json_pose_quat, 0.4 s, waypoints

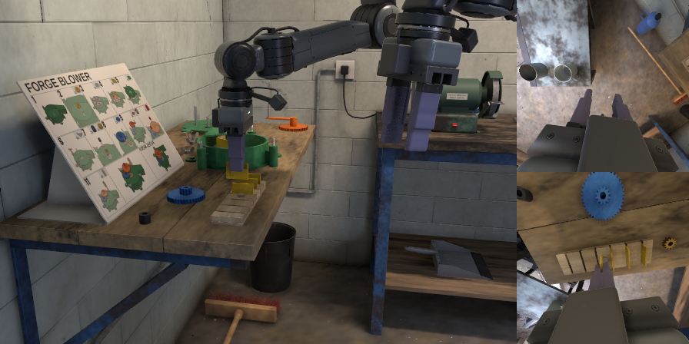R 376 -160 937, 0 0 -100, -47 -88 0, 2. L 260 243 1072, 12 1 -99, 9 -100 0, 39. Base. Camera 631 791 1217, -29 -91 -29, -95 30 0
{"right": {"position": [0.376, -0.160, 0.937], "rotation": [0.002, -0.970, 0.244, -0.002], "gripper": 0.002}, "left": {"position": [0.260, 0.243, 1.072], "rotation": [0.003, -0.997, -0.043, -0.061], "gripper": 0.039}, "base": [0.000, 0.000, 0.000]}

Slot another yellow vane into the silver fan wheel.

{"right": {"position": [0.367, -0.237, 0.979], "rotation": [0.001, -0.982, 0.189, 0.001], "gripper": 0.000}, "left": {"position": [0.260, 0.242, 1.072]}}
